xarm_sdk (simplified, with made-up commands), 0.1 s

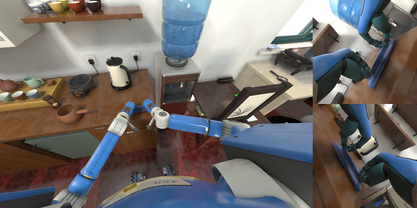R 572 -45 858, 58 -1 -81, 74 41 53, 4, tips 14 37 124, 21 55 126, 4 57 125. L 574 64 858, 58 -1 -81, -73 43 -53, 1, tips 15 -39 124, 21 -55 126, 5 -56 126. Base. Head -12 52. Camera 127 -15 1439, 61 -12 -78, -20 -98 0
right.set_servo_cartesian([572.3, -45.4, 858.2, 147.0, 14.2, 110.0])
right.set_gripper_position(35)
right.move_thumb(14.3, 37.4, 123.6)
right.move_index(21.2, 55.5, 125.6)
right.move_middle(4.1, 57.4, 125.0)
left.set_servo_cartesian([574.4, 63.9, 858.4, -147.1, 14.2, -111.4])
left.set_gripper_position(13)
left.move_thumb(14.9, -39.1, 123.7)
left.move_index(21.1, -55.2, 125.6)
left.move_middle(4.9, -55.8, 125.5)
base.move(0.0, 0.0, 0.0)
head.move(-11.6, 51.5)

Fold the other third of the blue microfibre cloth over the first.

right.set_servo_cartesian([566.1, -45.5, 859.4, 155.2, 10.9, 111.8])
right.set_gripper_position(252)
right.move_thumb(15.3, 24.5, 123.6)
right.move_index(21.2, 70.5, 124.6)
right.move_middle(4.5, 67.8, 125.3)
left.set_servo_cartesian([568.1, 63.8, 859.6, -156.0, 11.0, -113.4])
left.set_gripper_position(248)
left.move_thumb(14.9, -24.1, 123.7)
left.move_index(21.1, -69.2, 124.6)
left.move_middle(3.9, -67.8, 124.5)
base.move(0.0, -0.1, 0.0)
head.move(-11.5, 51.5)
